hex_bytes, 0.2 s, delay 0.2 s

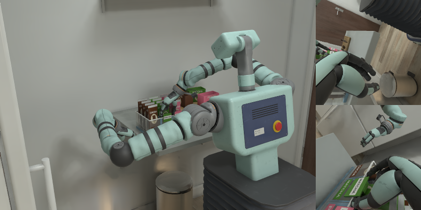R 35 583 1533, -13 97 22, -87 -1 -48, 37, tips 13 6 105, 13 73 106, 5 37 61. L -157 681 1389, -2 93 36, -96 8 -27, 13, tips 12 -27 104, 21 -53 105, 5 -52 105. Base. Camera 701, -1 33 94, 100 2 0

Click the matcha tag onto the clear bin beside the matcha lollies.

7AB7E568680080080083980081F7FA8008008008007FD80E800800800800800800D3C800800800800800800800800800800800800
